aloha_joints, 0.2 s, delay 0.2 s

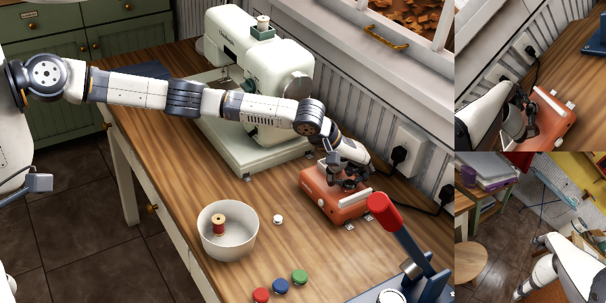R joints 101 11 -84 80 -115 87 -111, 530 34 240, 0 0 -100, 100 0 0, 96, tips 15 -12 123, 21 106 124, 4 106 125, -13 107 122, -28 104 102. L joints 40 67 -13 34 36 -57 31, 361 730 58, 0 3 -100, -31 -95 -3, 14, tips 17 -26 107, 17 -67 108, 6 -43 74, -10 -40 66, -21 -39 60. Torso joints 530. Camera 910 130 799, -68 36 -64, 47 88 0
[0.695, 1.167, -0.221, 0.587, 0.636, -0.987, 0.549, 0.14, 0.017, -0.026, 0.107, 0.017, -0.067, 0.108, 0.006, -0.043, 0.074, -0.010, -0.040, 0.066, -0.021, -0.039, 0.060, 1.771, 0.189, -1.463, 1.398, -2.004, 1.514, -1.944, 1.00, 0.015, -0.012, 0.123, 0.021, 0.106, 0.124, 0.004, 0.106, 0.125, -0.013, 0.107, 0.122, -0.028, 0.104, 0.102, 0.530]

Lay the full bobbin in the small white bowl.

[0.716, 1.161, -0.227, 0.569, 0.628, -0.983, 0.538, 0.06, 0.018, -0.031, 0.107, 0.017, -0.062, 0.108, 0.006, -0.043, 0.074, -0.011, -0.040, 0.066, -0.021, -0.040, 0.059, 1.771, 0.188, -1.463, 1.398, -2.004, 1.514, -1.944, 1.00, 0.015, -0.012, 0.123, 0.021, 0.106, 0.124, 0.004, 0.106, 0.125, -0.013, 0.107, 0.122, -0.028, 0.104, 0.102, 0.530]
